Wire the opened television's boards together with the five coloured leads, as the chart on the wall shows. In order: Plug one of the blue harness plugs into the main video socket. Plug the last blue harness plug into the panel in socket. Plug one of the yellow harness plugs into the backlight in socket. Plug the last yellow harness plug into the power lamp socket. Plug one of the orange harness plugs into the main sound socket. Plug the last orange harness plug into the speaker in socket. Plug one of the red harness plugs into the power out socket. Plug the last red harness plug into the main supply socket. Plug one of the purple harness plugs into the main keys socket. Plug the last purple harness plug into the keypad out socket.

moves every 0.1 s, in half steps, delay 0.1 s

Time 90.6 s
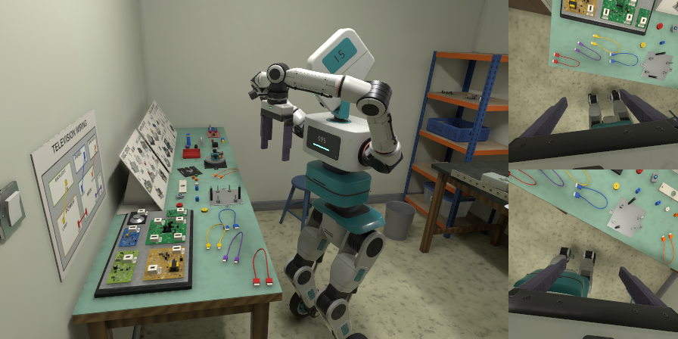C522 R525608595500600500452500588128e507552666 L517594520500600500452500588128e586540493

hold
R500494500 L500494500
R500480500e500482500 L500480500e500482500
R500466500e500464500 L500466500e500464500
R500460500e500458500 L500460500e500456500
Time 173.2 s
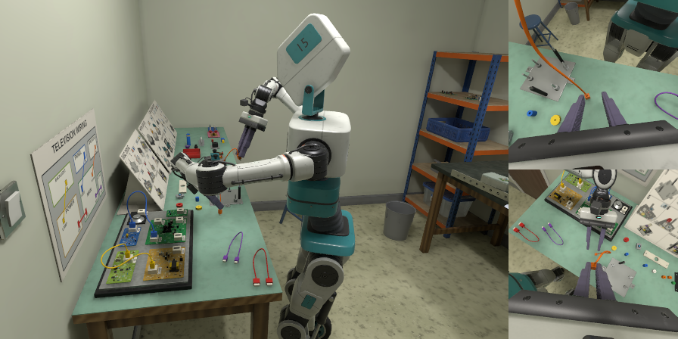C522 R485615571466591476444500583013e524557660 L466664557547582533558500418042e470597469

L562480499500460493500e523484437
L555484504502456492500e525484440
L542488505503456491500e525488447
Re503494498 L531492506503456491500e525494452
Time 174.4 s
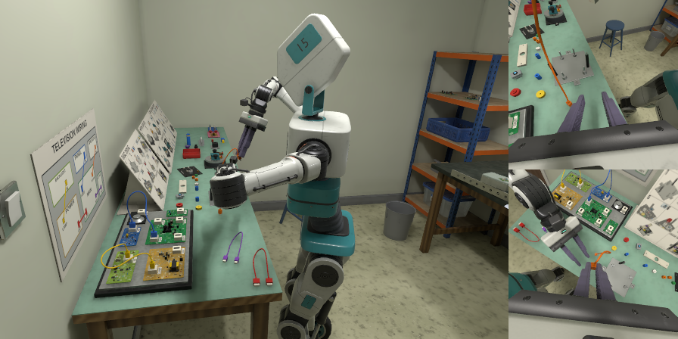C522 R485615571466591476444500583013e525556660 L483659559507573568600490500042e484591440

L463510498507454496500
L448514499508454497500
L440518500507456500500
L441518501506468501500
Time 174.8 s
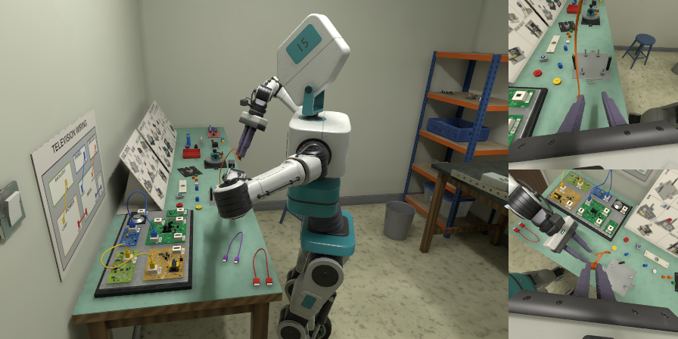C522 R485615571466591477444500583013e525556660 L475661559486569571594486532042e487598438

L450516505503482501500
L469510504503492501500
Le498498501
L499500498
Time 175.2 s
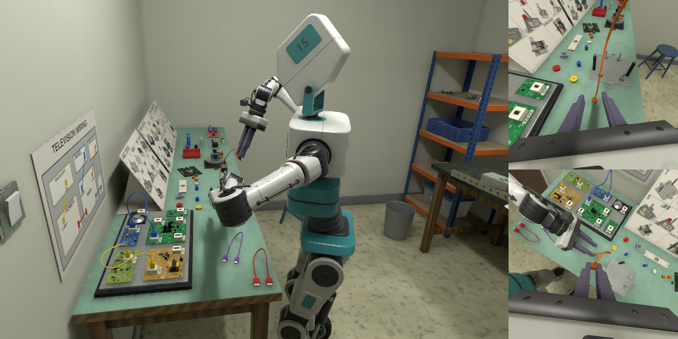C522 R485615571466591477444500583013e525556660 L465665560474567570587485547042e487604439

hold
L498500494
L492492470497498499500
L483484439494496499500
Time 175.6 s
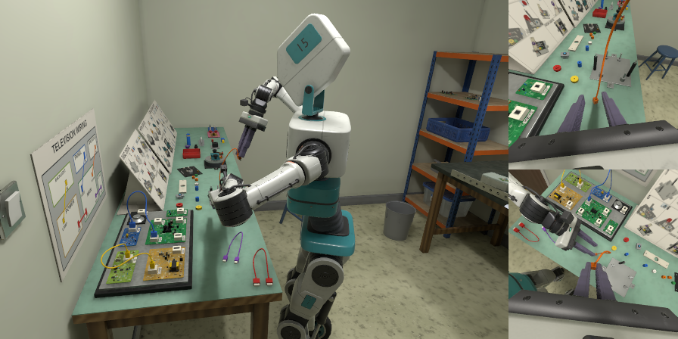C522 R485615571466591477444500583013e525556660 L464665559474567570587485547042e487603439

L472478408487494499500
L465478394480494499500
L472482415477510498500
L482490447478530500500
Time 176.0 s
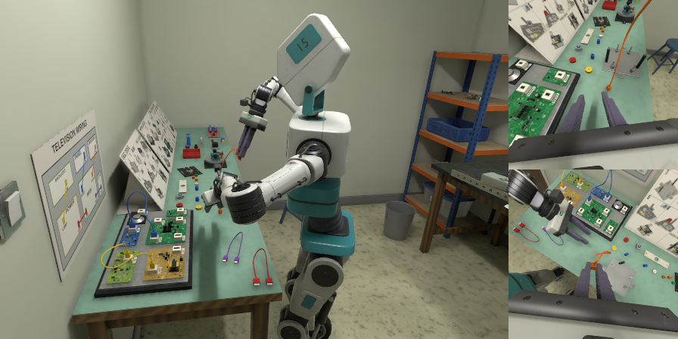C522 R485615571466591476444500583013e525556660 L459660541472573562585489552042e497594428

L489494476481542501500
L494498494484546501500
L496500505488548503500
Re500500500 L497502509491548504500e463492532
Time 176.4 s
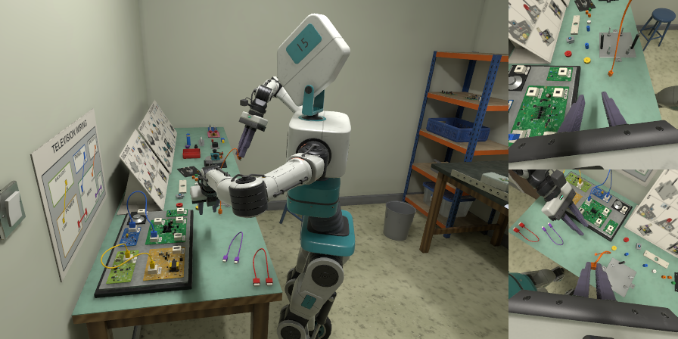C522 R485615571466591477444500583013e525556660 L456659534488581557596495527042e496590428

L497502514492548506500
R500500500500498500500 L498502518492548506500
L500506522495548503500
L502508525498548504500
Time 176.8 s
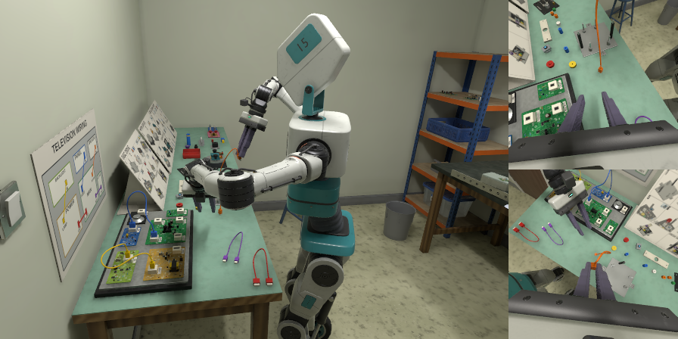C522 R485615571466591477443500582013e525556660 L455659537505585553600499491042e487589436

L504510531499548503500
L505510535500548500500e457510562
L506514542500550500500e455506573
L506516549501546502500
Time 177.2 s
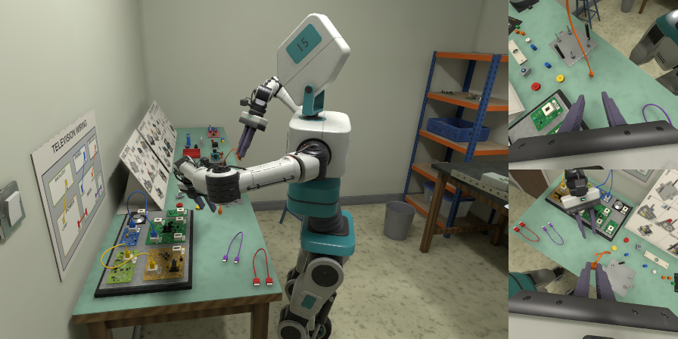C522 R485614571466591476443500582013e525556660 L456661543524585547590500456042e478591448

L507518550498534501500
L507514546498520501500
L503510527501510502500
L498502508501502502500
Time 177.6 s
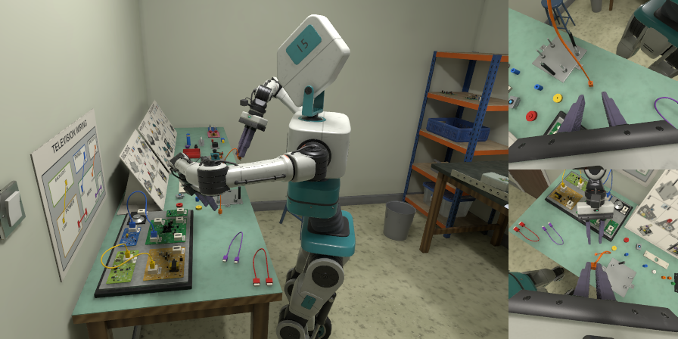C522 R485615571466591476443500582013e525557660 L458664554535585538574499433042e471594464

hold
hold
R500500500 L501516502500500500492
L503532505498502501500
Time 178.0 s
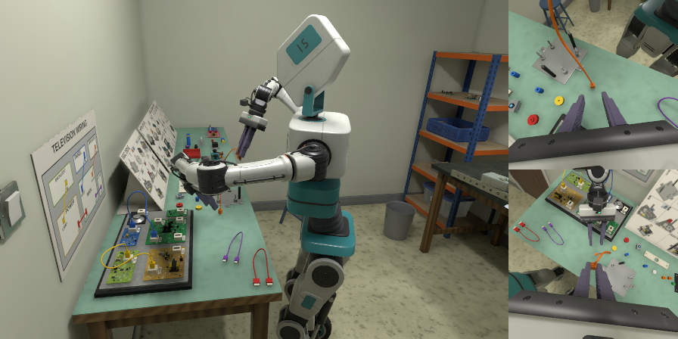C522 R485615571466591476443500582013e525557660 L458665555535585538574500432042e471594465

L511538512
L517534518497502502500
L523528523
L525520527
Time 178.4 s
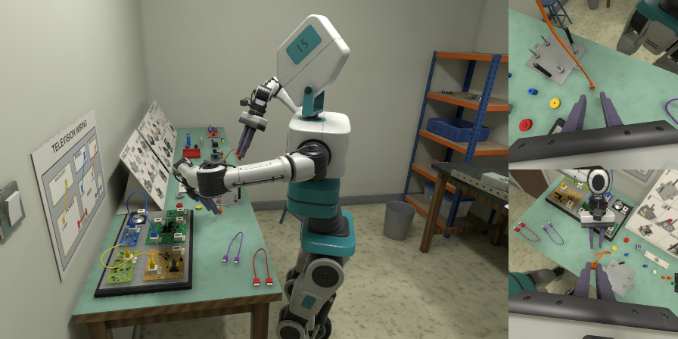C522 R485615571466591476443500582013e525557660 L460672557535586536573499431034e470598468

L523512523e495498518
L517506518
hold
hold
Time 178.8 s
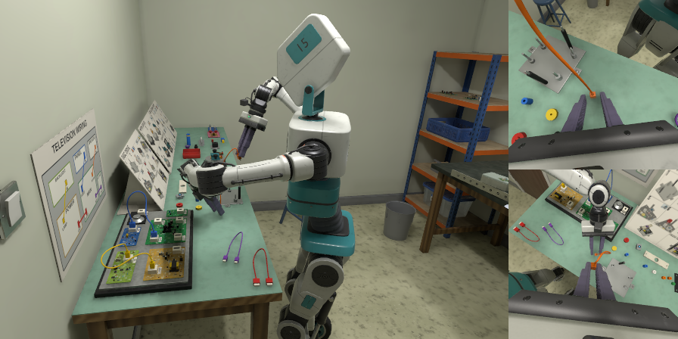C522 R485614571466591476443500582013e525556660 L464675562535586536572499431034e469598471

L500500500
L500500500500500500466
hold
hold
hold
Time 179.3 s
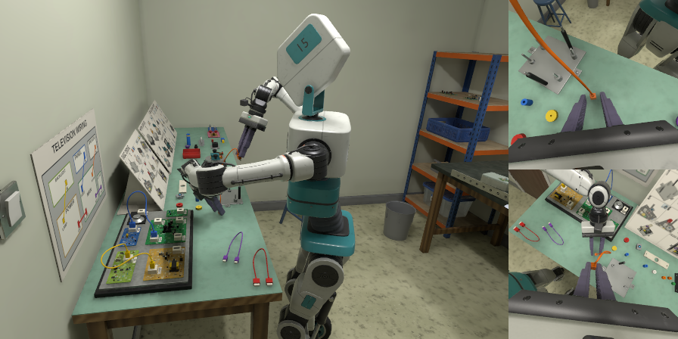C522 R485615571466591476443500582013e525556660 L465675562535586536573499431034e469598471

hold
hold
hold
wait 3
R507498517500490500500 L500472507502494499500
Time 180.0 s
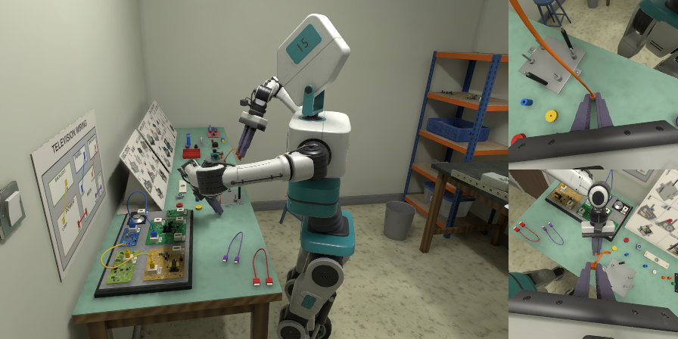C522 R485615571466591476443500582013e525556660 L465675562535586536573499431013e469598471

R515498536500478500500 L498442516502486499500
R519500543500466500500 L496418529502480499500
R518502538500456500500 L493406541501476497500e496452505
R515506533497452502500 L492402546502474496500e498444511
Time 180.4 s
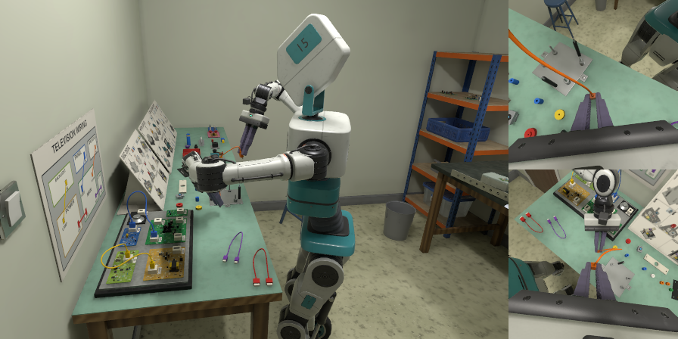C522 R488614577470591471431500573013e531562668 L464664566532586540579500438013e469593470

R513510530492454506500e546552539 L494402552503476498500
R512512525488454508500e549548537 L495404557503476498500
R510514522485456510500 L491404559504474499500
R509524520478462510500 L491410562504470499500
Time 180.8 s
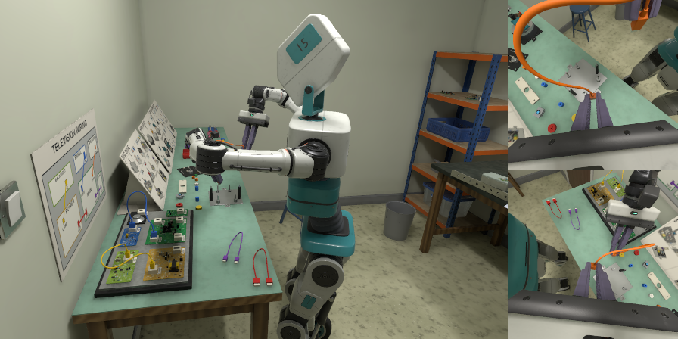C522 R491616584479588457410500544013e541573677 L463643577525585547589499455013e469581474

R509532520475470510500 L489418563504468499500
R508542516477482508500 L493454551503474501500
R505544511481494508500 L495488532503482501500
R502528503491500504500 L497502514
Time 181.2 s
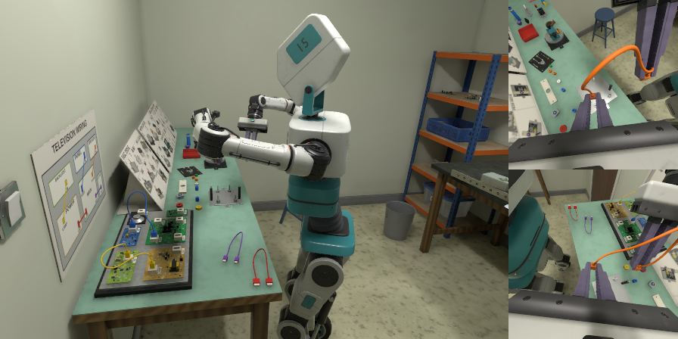C522 R493623588485577438403499523013e554585683 L461627590514584553597500475013e469572481

L498502504502498499500
hold
R500500500500500500500
hold
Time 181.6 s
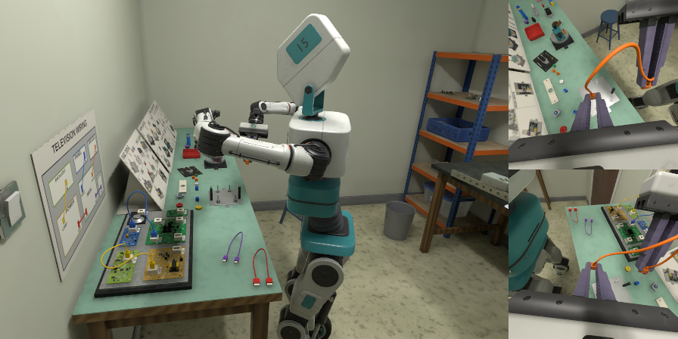C522 R493627588484574435403498523013e558587683 L461627592512583555598500479013e469572482

B501500499
B505500489
B513500472
R498500504 B521499455
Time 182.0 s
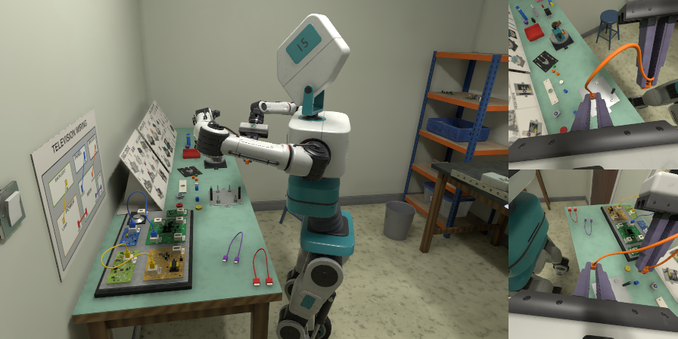C522 R493626589483574435403498524013e559587684 L460627593513583555597500477013e468572483

L500502503 B526499446
L500500503 B526499446
R502500499 B522499454
B514499470
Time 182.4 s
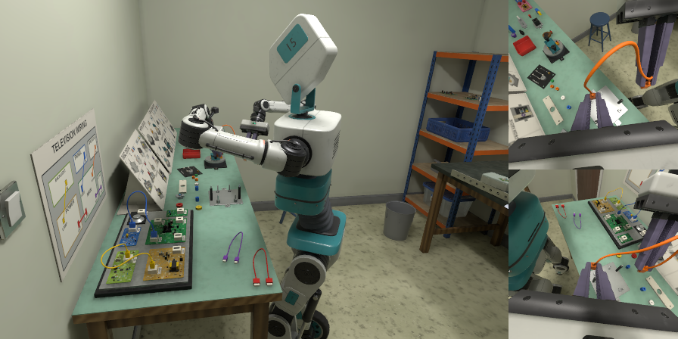C522 R490627604473574438408498538013e570587686 L459627612521583552593499463013e450572502

B505500491
L501498496 B501500509
B503500524
R497500497 L497500497 B506500536
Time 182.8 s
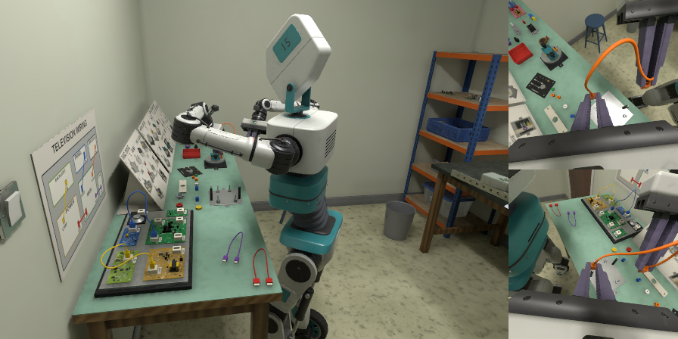C522 R490626608470574440409498542013e573587687 L459627618523583551591500459013e444572508

B508500547
L499502499 B510501557
R500500500500498500500 L500500497500498500500 B512501565
R499500498 B513501571
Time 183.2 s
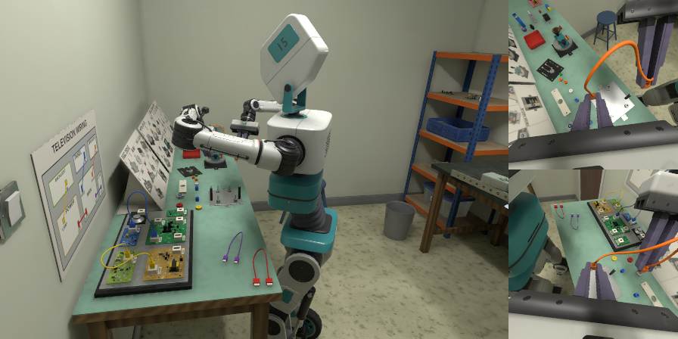C522 R479626599479574436404498529013e550587690 L447627605516583554596500472013e448572494

B513501573
B512501573
B512500570
R500500500 B511500564
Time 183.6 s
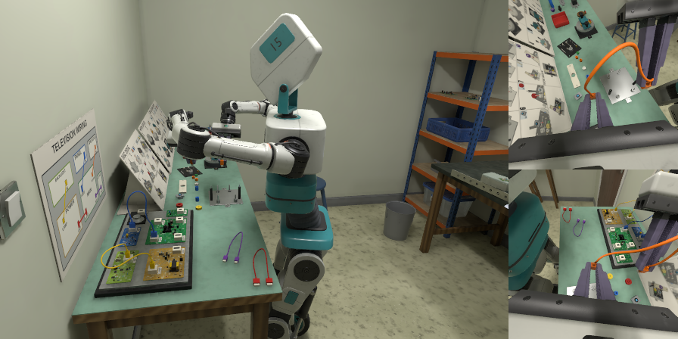C522 R464627583495574433400499507013e514587686 L432627581503583556600500495013e458572473

B510501556
B508501546
B506500534
L501500502 B503500521
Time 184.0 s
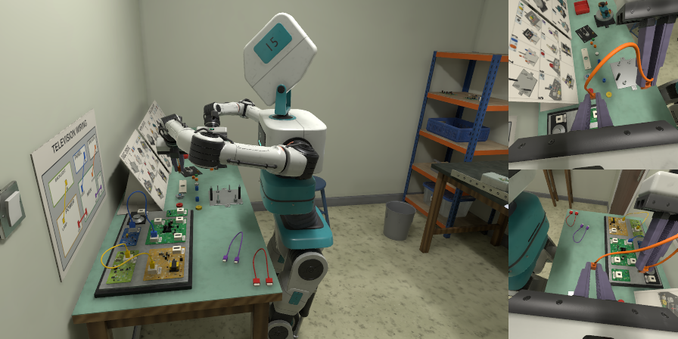C522 R456627567506574433401499489013e486587678 L424627560493583556599500512013e469572459

R501500504498502500500 L501500504
L501500504
hold
R500500502
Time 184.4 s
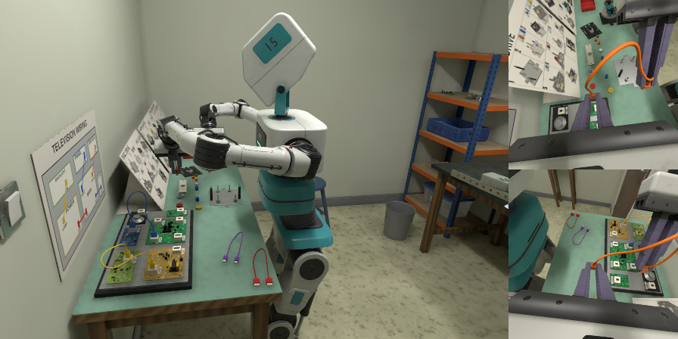C522 R455627564508574433401498486013e482587677 L423627556491583555599500516013e471572456

hold
hold
R496502499 L496502499
R474508496 L470510495
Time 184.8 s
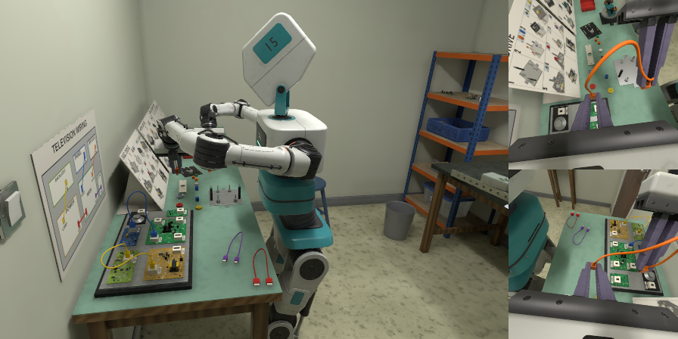C522 R455627565508574433401498486013e482587677 L423627556491583555599500516013e471571456

R451516491 L440520489
R425526486 L412536483
R410534484 L395548481e474542549
R406538482 L395562481e473542562
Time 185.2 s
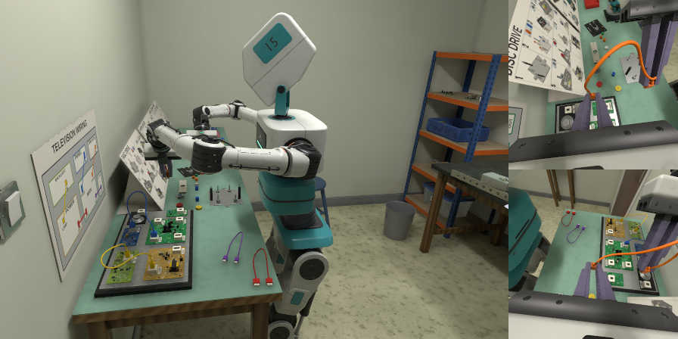C522 R445630563509574433401499486013e476589673 L411631554492583555599499516013e468577461

R408542484 L401574481
R414550485500500502500e455518457 L418586484
R423556485e460514458 L436596488
R446556490 L459588493
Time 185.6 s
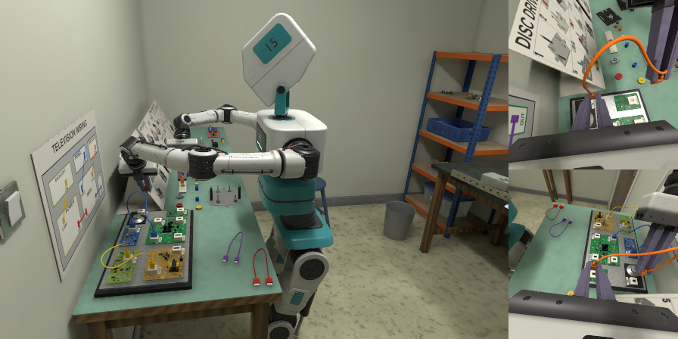C522 R425639559510574433401499485013e465593664 L391647550493583556599498515013e462589477

R470548495 L481570496
R487528499 L493538497
R496510501500500500500
hold
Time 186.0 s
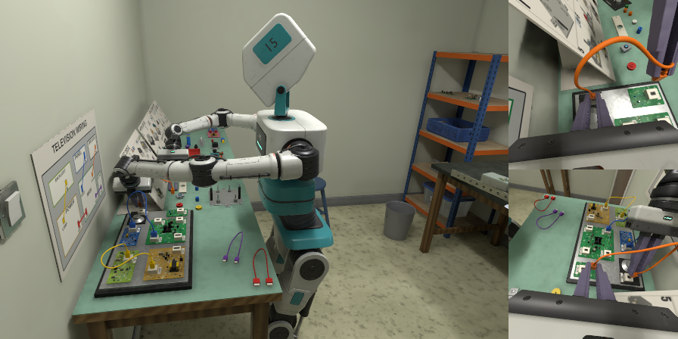C522 R417649558509574433401499485013e461596659 L386662549492583555599499516013e461598486

hold
L500504500
L500508500
L500510502
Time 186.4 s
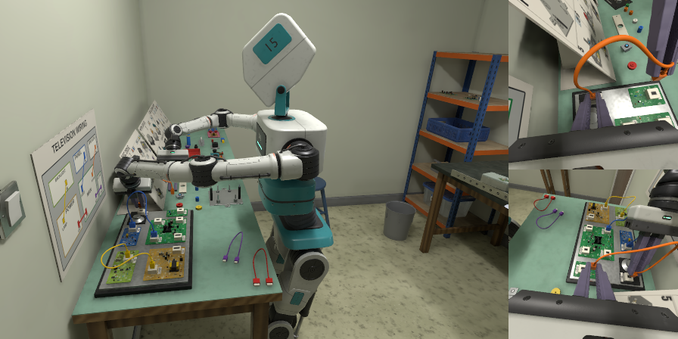C522 R417650558509574433401499485013e461596659 L385663549491583555599500516013e461598486

L498510500
L500512498
L502514498
L501518496
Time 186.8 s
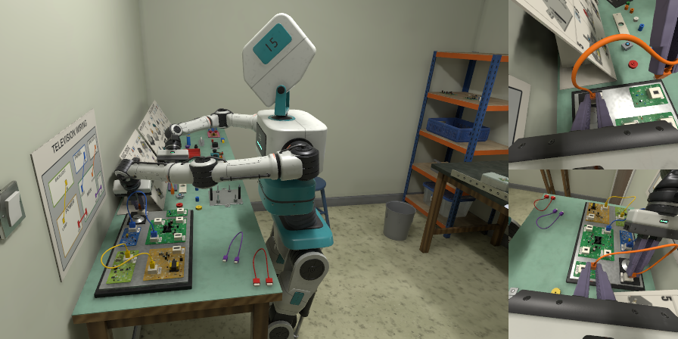C522 R417649558509574433401499485013e461596659 L385665549491583555599500516013e462599487

L501526494
L500532492
L500536492
L502528491
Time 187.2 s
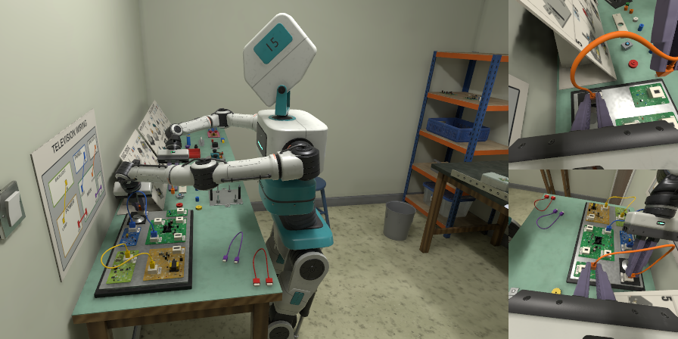C522 R417649558509574433401499485013e461596659 L386666549491582557599500516013e462601486

hold
L501522494
L500514498
L500508500
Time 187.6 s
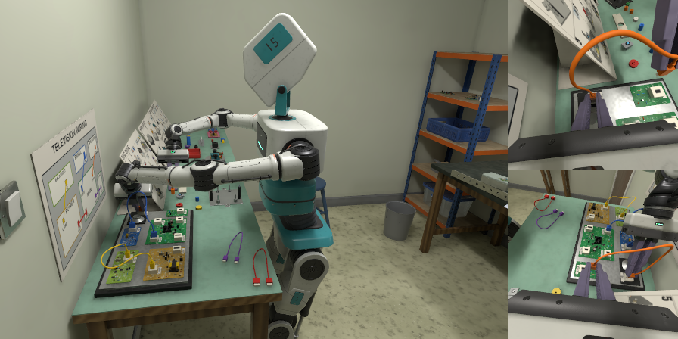C522 R417649558509574433401499485013e461596659 L385666549491581557599500516013e462601486

L500504500
hold
hold
L500504500498500500513
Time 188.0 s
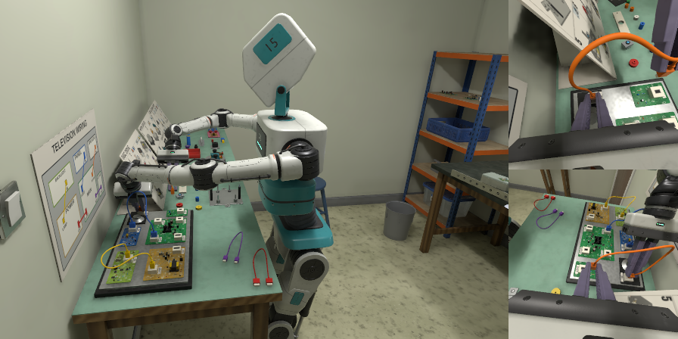C522 R417649558509574433401499485013e461596659 L385666549491583555599500516013e462601487

hold
hold
hold
hold
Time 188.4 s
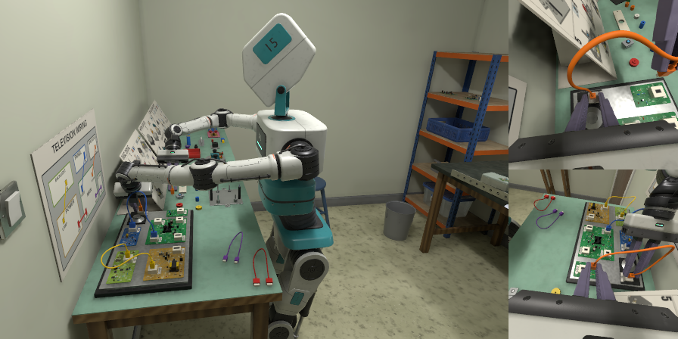C522 R417650558509574433401499485013e461596659 L385667549491583555599500516026e462601487

hold
R496500491 L500486492
R490502474 L503464477
R483504455 L505440460e500460447
R478506441 L508424447
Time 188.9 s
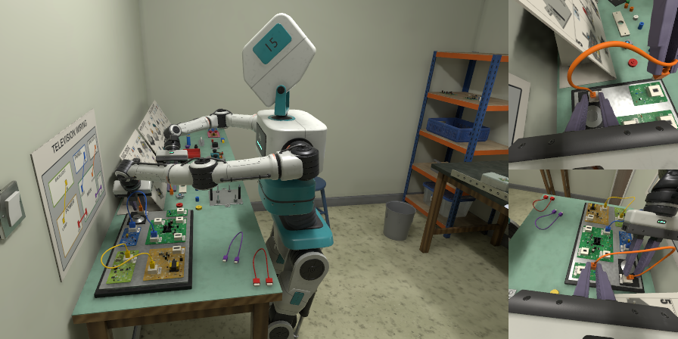C522 R416650555509574433401499485013e459597657 L386663547491583555599500516026e462599483

R475512436 L510410444
R473518436 L511404450
R476524440 L508398463502500498510
R479534445 L504396481e505444497
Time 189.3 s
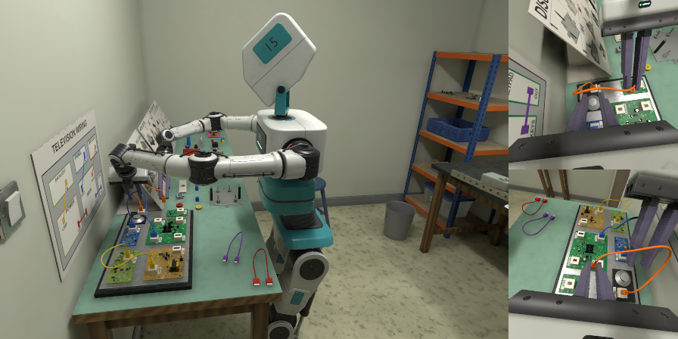C522 R411652542510574433401499485013e452598645 L387644535490583555599501516026e464588470

R482540459 L501404496
R491540477 L500426502
R496528493 L500456502
R500512498 L500482502
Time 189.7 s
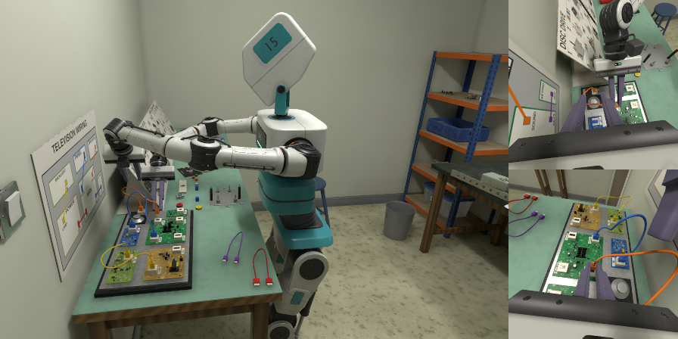C522 R407660533510574433401499485013e448603636 L388624533491583555599500516036e464578471

L500496502
hold
hold
hold
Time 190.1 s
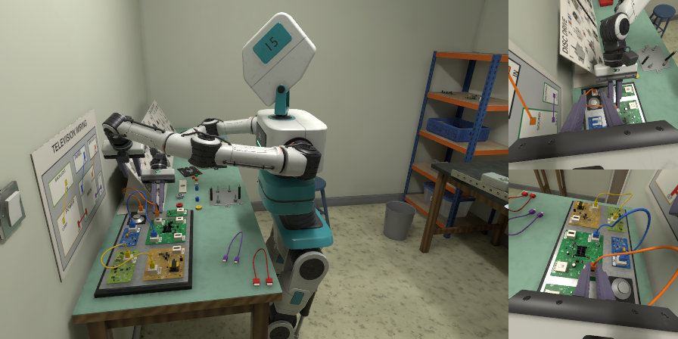C522 R407662532509574433401499485013e448604635 L388622533491583555599499516036e464577472

hold
R500504500496500499500
R498510502491500498500e506512509
R498512502491500498500e503508505
R500510500e503504503
